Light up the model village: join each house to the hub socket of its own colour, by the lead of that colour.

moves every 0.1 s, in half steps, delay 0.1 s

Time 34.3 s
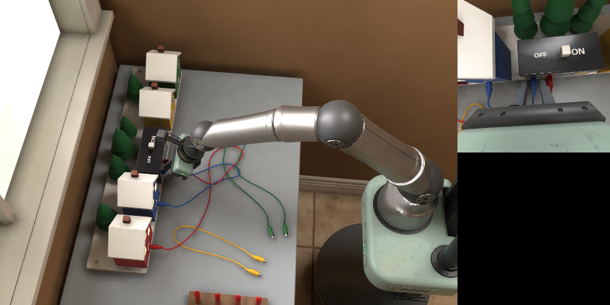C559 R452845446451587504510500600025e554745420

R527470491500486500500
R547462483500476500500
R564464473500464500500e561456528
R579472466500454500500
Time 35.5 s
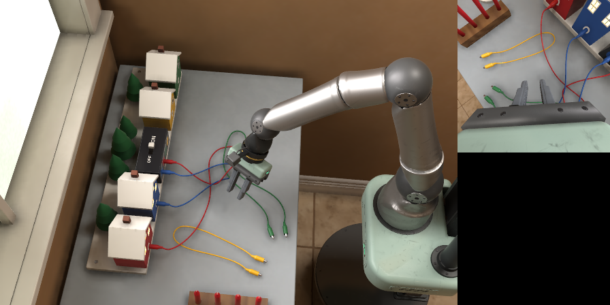C559 R505836421473587459416499554025e588726433

R598506454500440498500
R592514456500440498500
R582524461500442498500
R567536469500450498500
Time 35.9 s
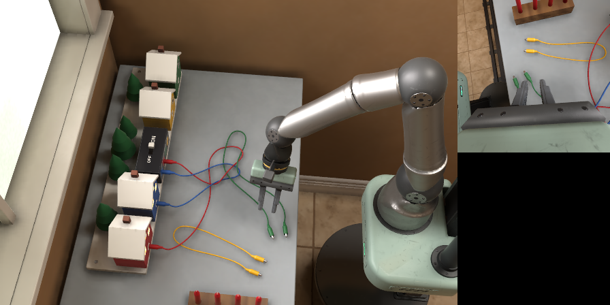C559 R523838412491587452401500517025e592724431

R550544477500458500500
R535540484500466500500
R521528490500478498500
R512516495500488498500
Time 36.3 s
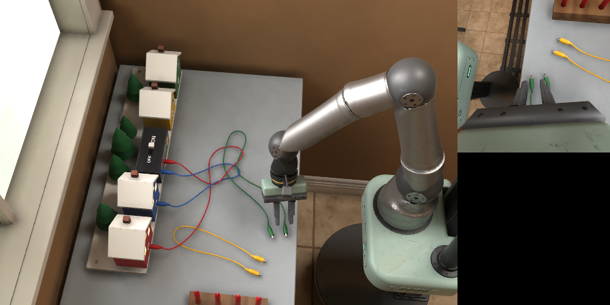C559 R533846407506587451401500487025e588726432

R504508498500496500500
R500502500
hold
hold
R500508500500504500500
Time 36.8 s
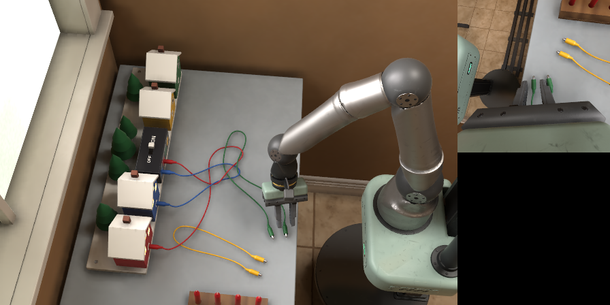C559 R534848407508587451401500484025e586726433

R500518498500508500500
R502528498502508500500
R502534498502508500500
R500528498
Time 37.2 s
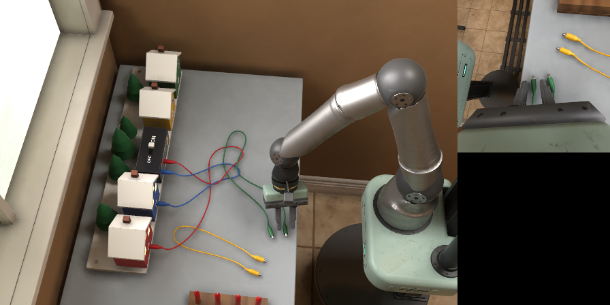C559 R534853407505587452401500489025e584727433

R500516500
hold
R500502500500500500475
hold
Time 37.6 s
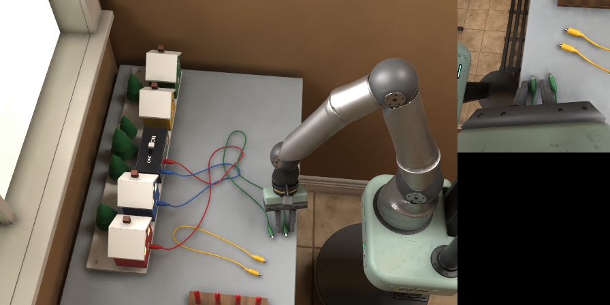C559 R534856406505587452400500490025e580729434

hold
hold
R500498500
R500492502
R498484504500502500500
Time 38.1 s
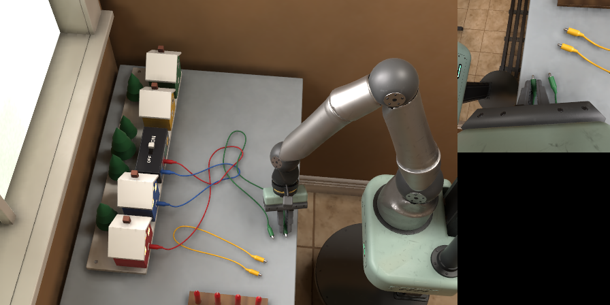C559 R534856406505587452400500490011e580729434

R491470513500508500500
R485456526500514500500
R476442541500522500500
R468436556500530500500
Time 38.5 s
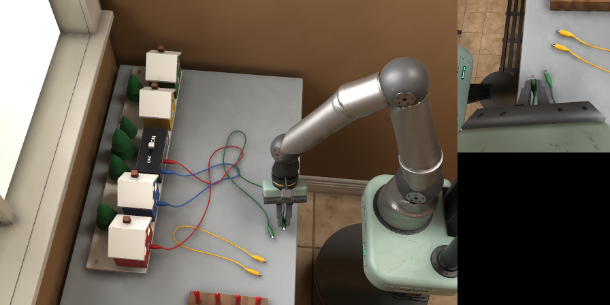C559 R532849410502587451400500496011e586726433

R459444569500534500500
R454458579500536500500
R449474586500538500500
R447486590500540500500
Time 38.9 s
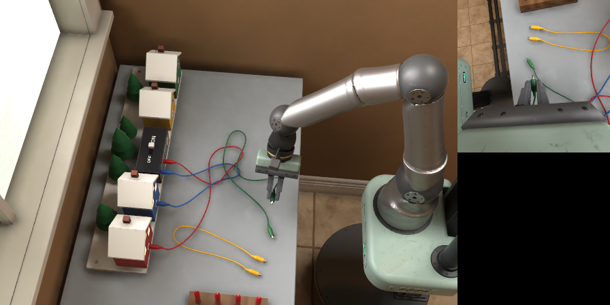C559 R522836427488587453403500525011e593724435

R445498592500540500500
R443502594500538500500
R444502596500538500500
R443502594502538502500e466516522
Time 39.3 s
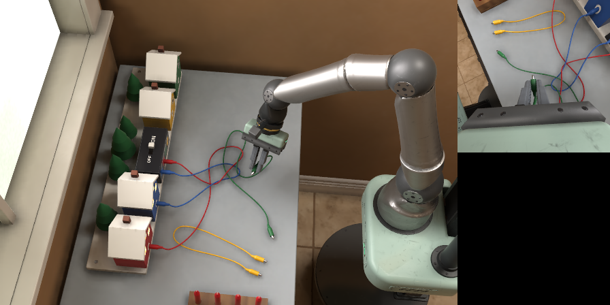C559 R512835445476587457413501550011e588726439

R443502594502540502500e466518520
R443502594500540500500e464520524
R444500596500540500500
R445502594502538502500
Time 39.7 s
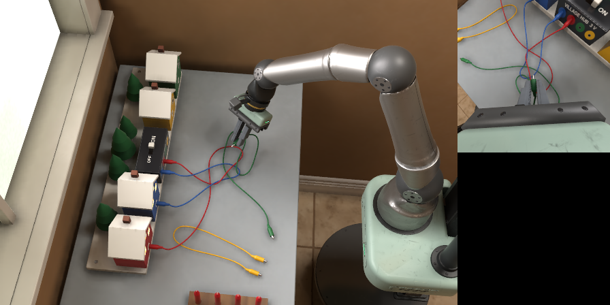C559 R499836467465587467432501574011e580731445

R445502594502538502500
R443502594500540500500
R441502595500540500500
R443502594502538502500
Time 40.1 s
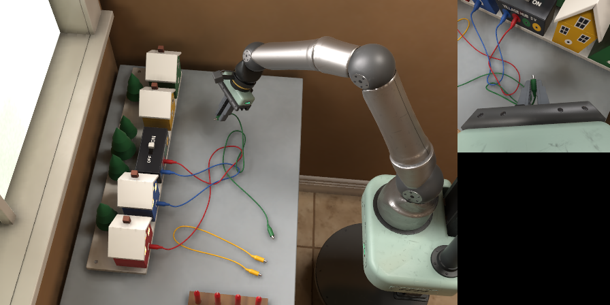C559 R487836489457588479457501591011e571737451

R443500594502538502500
R443502592500538500500
R445504588500536500500
R448508582502534502500
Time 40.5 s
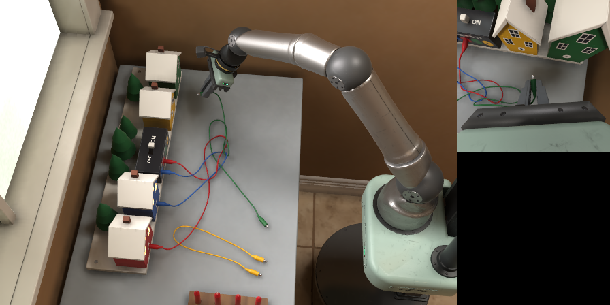C559 R475837510453588493486501599011e561746457

R456516565502528502500
R467524546500520502500
R477530527500510500500
R485532512502504500500
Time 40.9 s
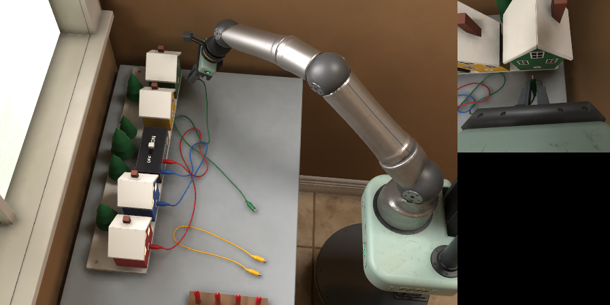C559 R465841526452588503508501600011e551759463

R490524503
R496514498
R498508500
hold
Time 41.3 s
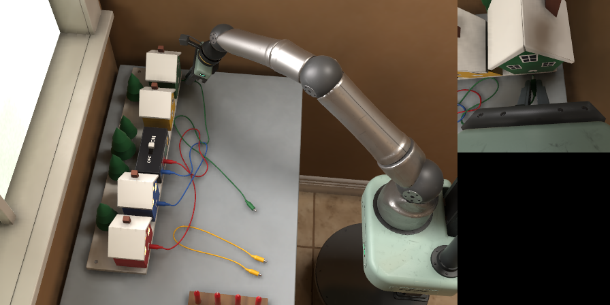C559 R463846527452588505509500600011e550761464

hold
hold
R494500501
R486498501e488512497
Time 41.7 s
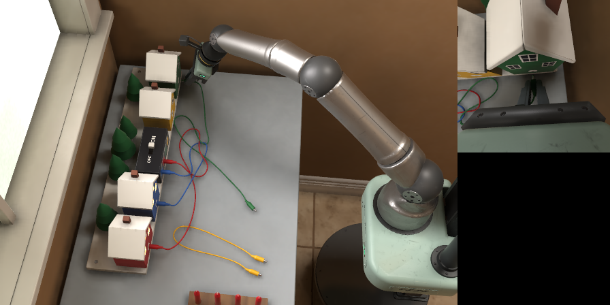C559 R463846527452588505509500600011e550761464

R484500502e488514497
R486500499e492510499
R486498501
R484500502
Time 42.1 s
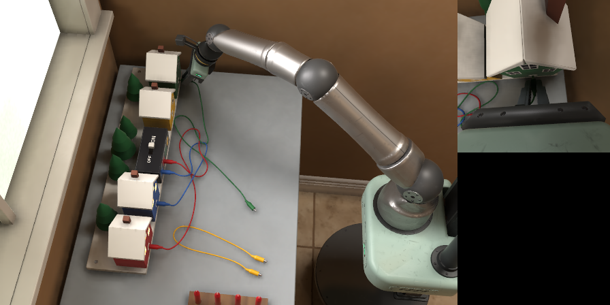C559 R460846527452588504509500600011e548764463

R482500502
R482500502
R482500502
R490500501
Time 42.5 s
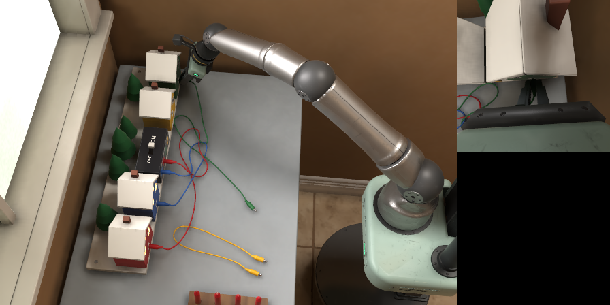C559 R458846527453588504509500600011e546766464

R498498500
R504498500
R506498499
hold
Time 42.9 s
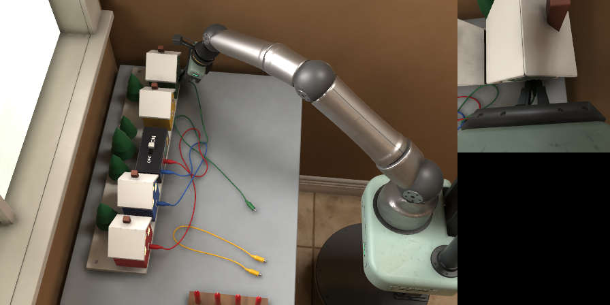C559 R458846527452587505509500600011e547764464

hold
R506498499498500498514
hold
R506498499500500500500
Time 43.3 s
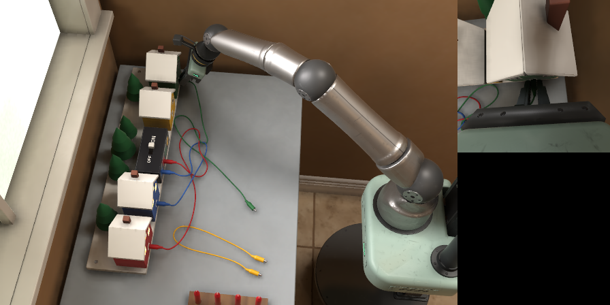C559 R459846527452588504509500600025e547765464

hold
R502498500
R504492500
R511482493500494500500
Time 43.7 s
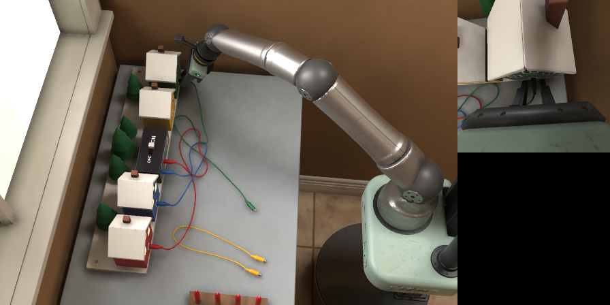C559 R459845527452587504509500600025e547764464

R518470482500486500500
R529462465500476500500
R536466444500464500500
R541474427500452500500
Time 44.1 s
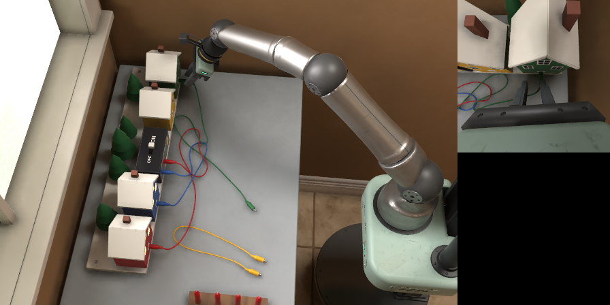C559 R464838521451587498495500600025e552758462

R545484411500442500500
R548492404498440500500
R548498401498438498500e527472485
R548502401500438498500e520476482
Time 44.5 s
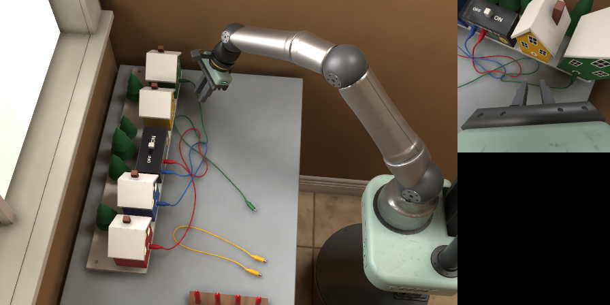C559 R474835501456587477453500589025e561748460

R548502399500438500500e520476482
R550502400498438500500
R550504400498438498500
R550502400498438498500
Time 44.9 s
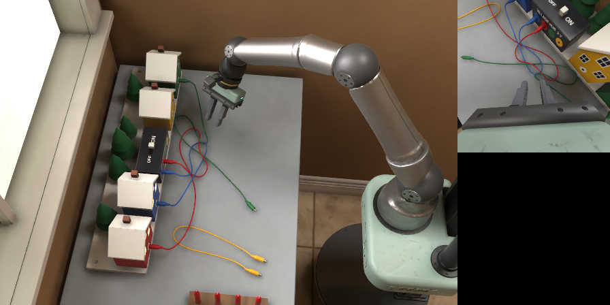C559 R485836479472587460418500557025e566742456

R548500401498438500500
R548502401500436500500
R550502400500436498500
R548502402500440498500
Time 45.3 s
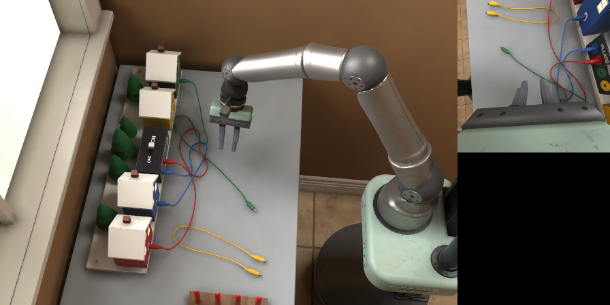C559 R496836456493587451401499512025e569738451

R546504403498440500500
R545512409498440500500
R540526419500442498500
R533534434500450498500
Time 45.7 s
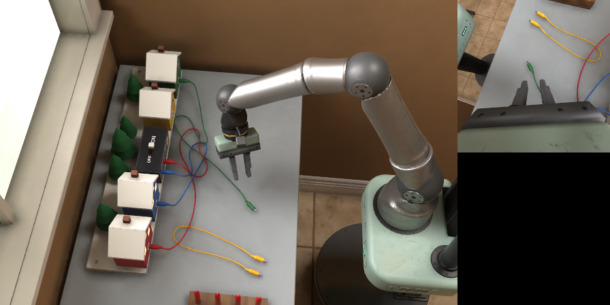C559 R507839433519587454408500461025e568737444

R525542451500458498500e472514481
R517538468500468500500
R508530479500478500500
R505518489500488500500
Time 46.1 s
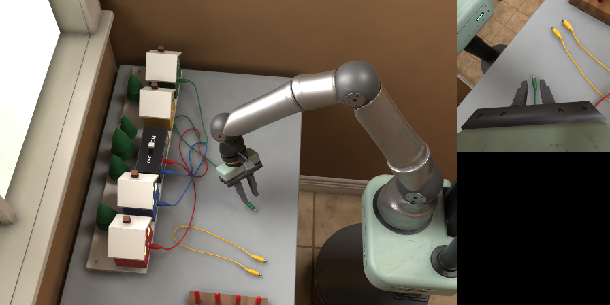C559 R511847425531587461421500439025e563740441

hold
hold
hold
hold
R502508500500498500500
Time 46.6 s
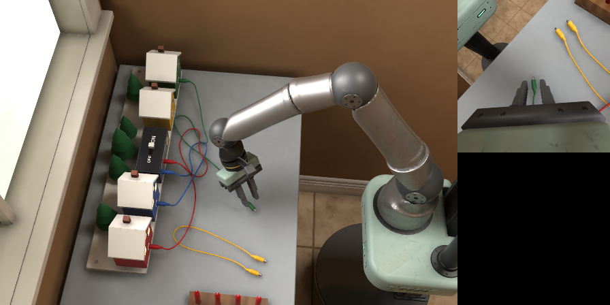C559 R511848424532587461422500437025e562740441

R502520500
R500530500502498502500
R500532500
R502526498500498502500
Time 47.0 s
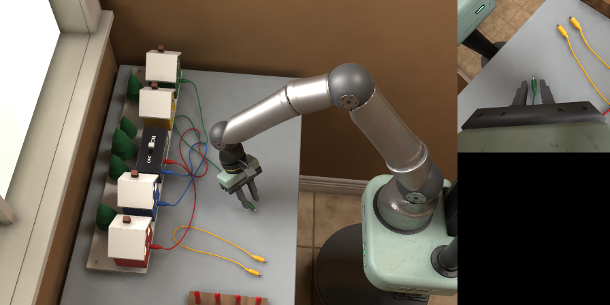C559 R511852424532587462423500436025e560741441

R500516498
R500506500
R498502500500500500475
hold
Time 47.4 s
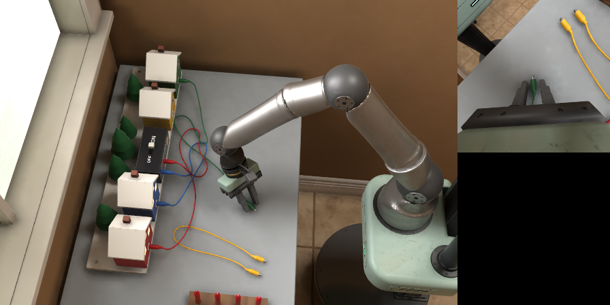C559 R511856424531587462424500435025e559743442

R500500500
hold
R500498500
R500492500500502500500
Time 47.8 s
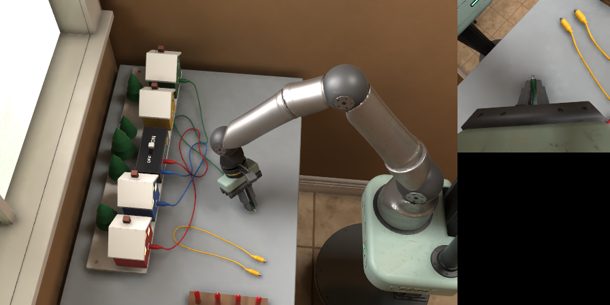C559 R511856424531587462424500435011e558743442

R498484502500504500500
R493474507500512500500
R485466512500524500500
R478458518500542500500
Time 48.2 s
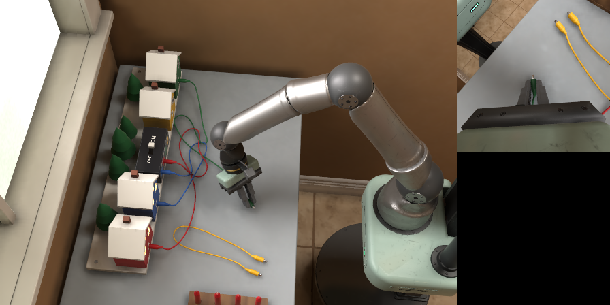C559 R509850426527587459417500444011e562740442

R468454523500554500500
R465454528500562500500
R461456530500568500500
R459462532500570500500
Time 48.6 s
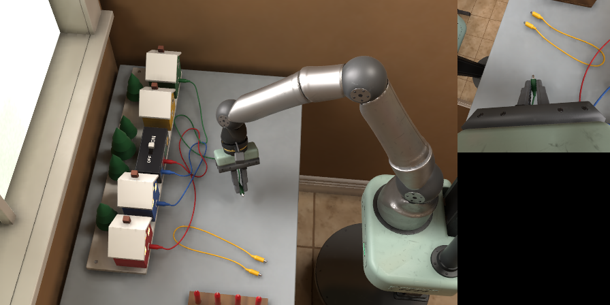C559 R503841431509587452402500481011e567737443

R455470535500570500500
R452480537500570500500
R452490539500568500500
R450498539500568500500
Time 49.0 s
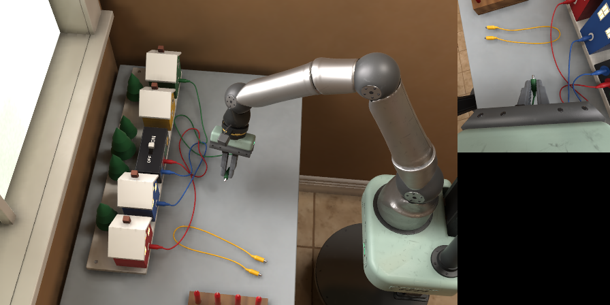C559 R493836439483587454406500535011e573733442

R448502542500570500500e498498484
R446502542500570500500
R446502540502570502500
R446504542502570502500
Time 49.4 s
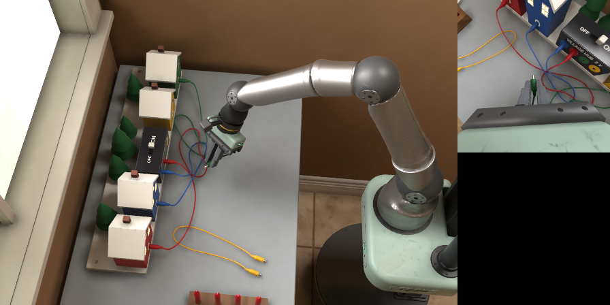C559 R481836449462587469438501578011e573733440

R448504542500568500500
R448506540500566500500
R451508535502562500500
R459516528502550500500
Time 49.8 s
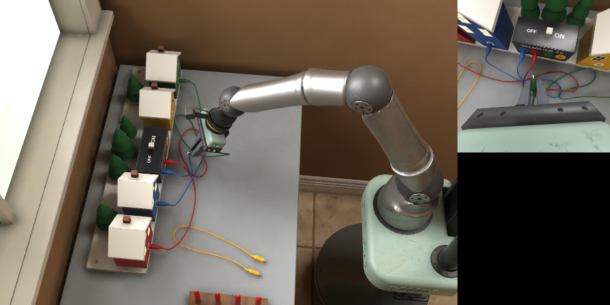C559 R470837458452587492485501599011e568735434

R466524522500536500500
R477532512500520500500
R484532506502508500500
R490524501
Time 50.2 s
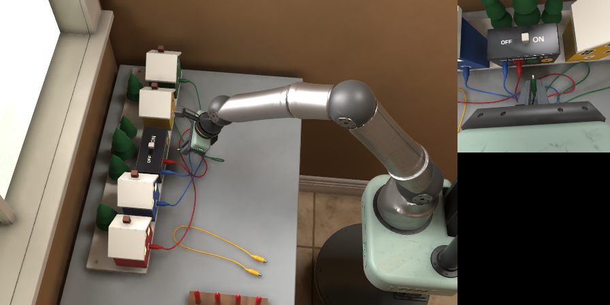C559 R463843462452588504509500600011e560740429

R496516498
R500508500
hold
hold
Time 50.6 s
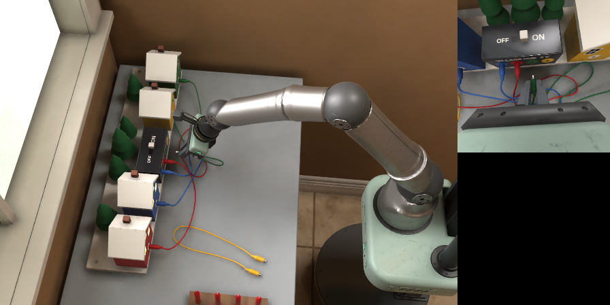C559 R462846462452588504509500600011e557742429

R500500500
R498500500
R492500501500500502500
R484500502
R478500502500500502500
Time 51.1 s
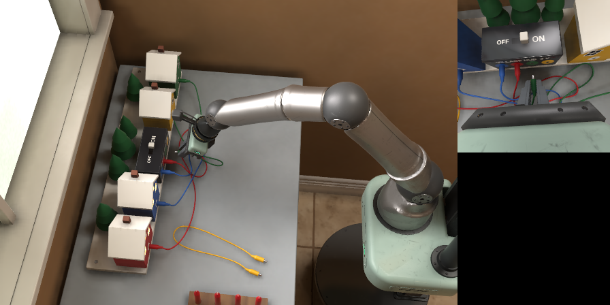C559 R460846462451587504509500600011e556743429

R476500502
R478500502
R482500502
R484498502
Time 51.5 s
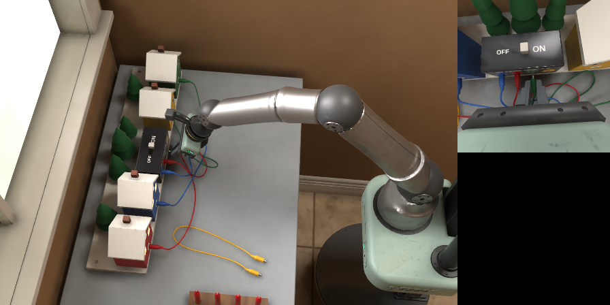C559 R456846463451587505509500600011e554745429

R486500501
R486500501
R484500502
R482500502
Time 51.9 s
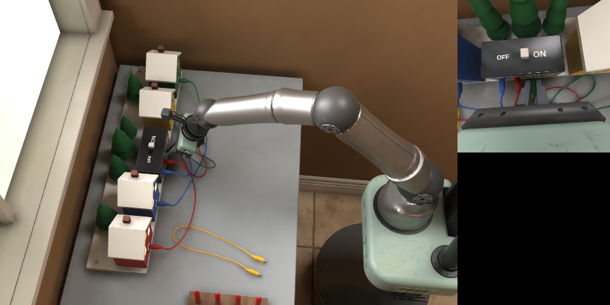C559 R454846463451587504509500600011e552746429

R480500502
hold
R490500501
R496500500
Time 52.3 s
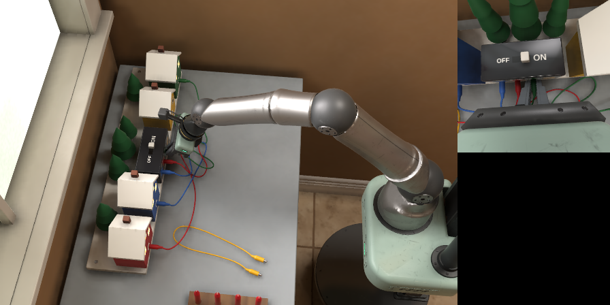C559 R452846463452588504509500600011e551747429

R504500500
hold
hold
R504500500500500500514
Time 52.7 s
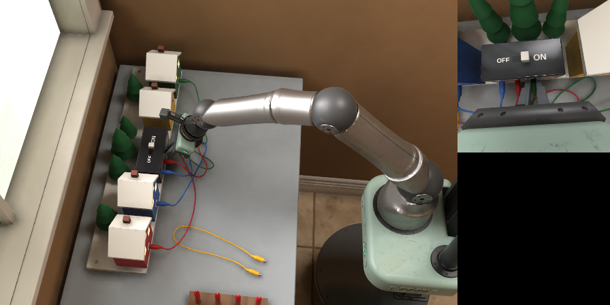C559 R452846463450587505509500600011e552747429

hold
R504498500
hold
hold
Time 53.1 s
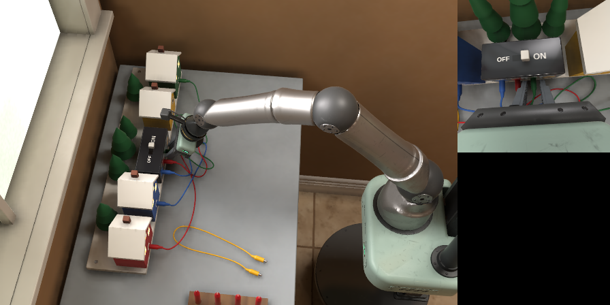C559 R453846463450587505509500600025e552746429

R504494500
R510486497500498500500
R517474490500488500500e520482500
R526468481500478498500
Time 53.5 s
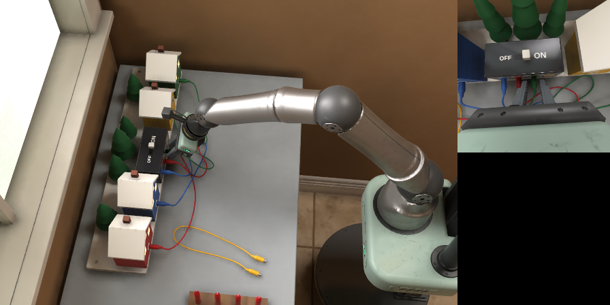C559 R455843462450587504507500600025e554745429

R537464466500462498500
R545468453500448500500
R550478440498438500500
R553488432498430500500
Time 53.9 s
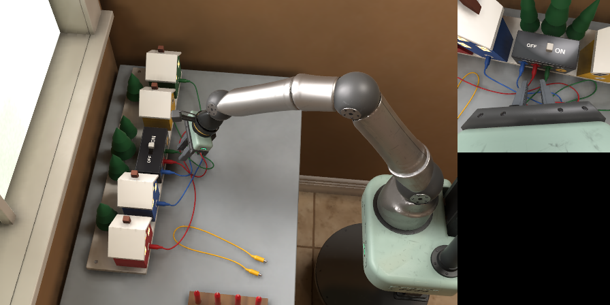C559 R463836454452587488475500597025e562738433

R557496428500426500500
R559500428500428498500
R557502426500428498500
R559504428498426500500
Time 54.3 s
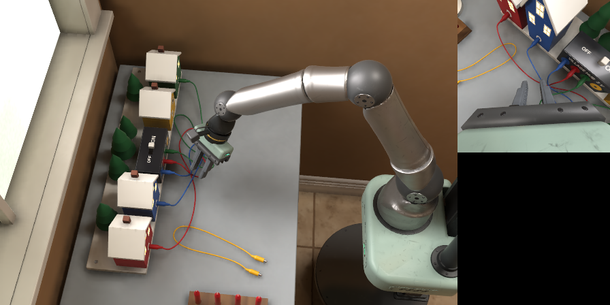C559 R476835437466587464427500569025e569735438

R559504428498428500500
R559502428500428498500e493502489
R557502426500428498500
R557502428500428500500
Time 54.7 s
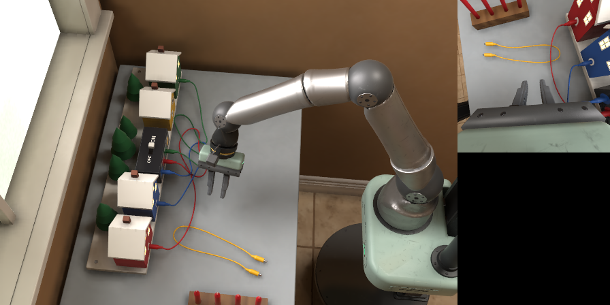C559 R489836421490587452402500519025e569735438

R559502430500428500500
R559502428500428498500
R557502428500428498500
R555506430500428500500
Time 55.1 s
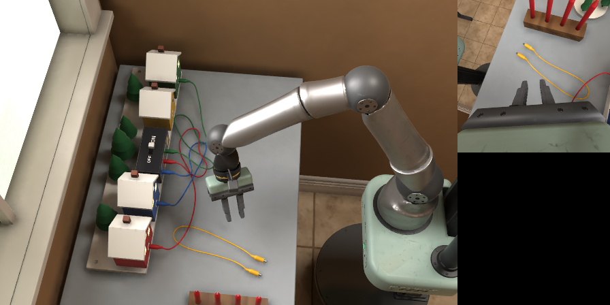C559 R501836405518587454407500464025e567735435

R551518434500428500500
R546530441500430500500
R537538454500438500500
R529542465500448500500
